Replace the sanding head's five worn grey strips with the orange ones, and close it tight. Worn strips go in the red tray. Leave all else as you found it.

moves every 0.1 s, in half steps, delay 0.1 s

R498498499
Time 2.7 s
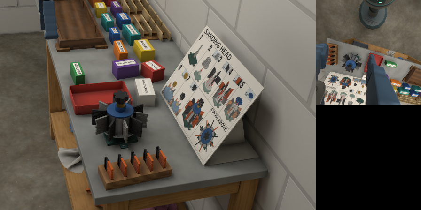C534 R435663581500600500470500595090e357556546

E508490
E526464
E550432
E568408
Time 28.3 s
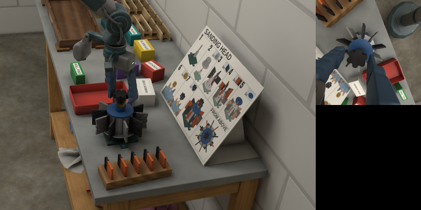C534 R485715579499600499417500555060e413589559

R521496516500618497500
R523498510501618498500
R525498503503620499500
R528496496500620498500
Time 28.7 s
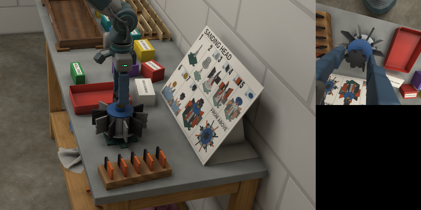C534 R489715582500600500487500599060e415592561

R526496493500618498500
R522498487500618498500
R519498483502618499500
R515498477502618499500
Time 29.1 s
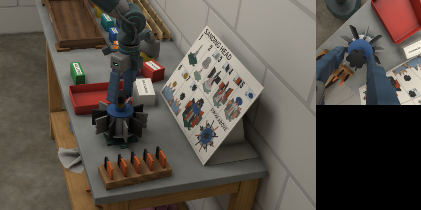C534 R495715581499600500568501574060e418596560

R510496474500618497500
R504496472499618497500
R499496475501616498500
R492498479500598500500
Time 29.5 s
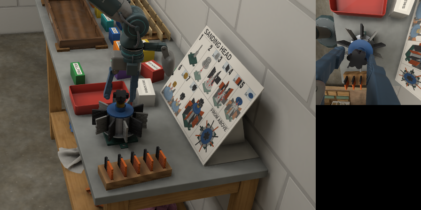C534 R497715575500600500600500497060e419596557

R484498486500572500460
R486498496498540501460
R493496499500514500460
hold
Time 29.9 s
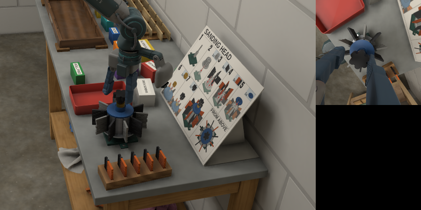C534 R495715573500600500588500453060e418595556

R497498499
hold
hold
R498498501499500498460
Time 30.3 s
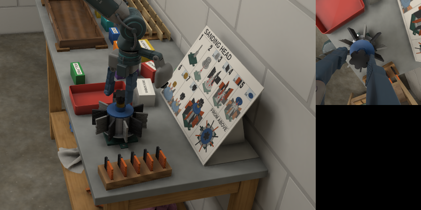C534 R495715573500600501589500454044e418595556

R500498500499500498490
R500498500500500500490
R500498500500496500490
R500498504500474500500
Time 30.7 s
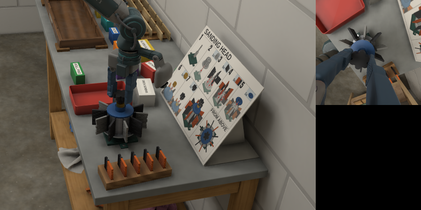C534 R495715573500600500589500454041e418595556

R501496511500446500500
R501496517500414500500
R500496521500394500500
R494496521500384500500
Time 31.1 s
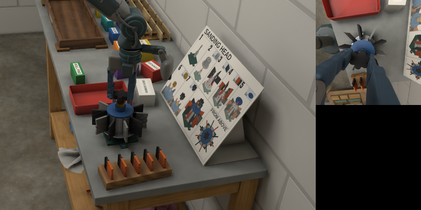C534 R495715575500600500600500499041e418595557

R490496521500382500500
R486496519500380500500
R483496518500382500500
R481496512500382500500
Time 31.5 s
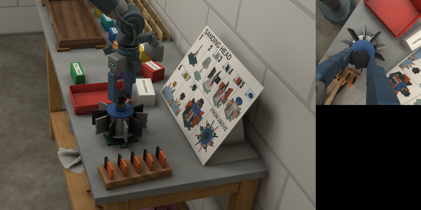C534 R494715579500600500566500575041e418595559

R478498510501382502500
R478498505501382502500
R476496500500382502500
R478498495500380502500
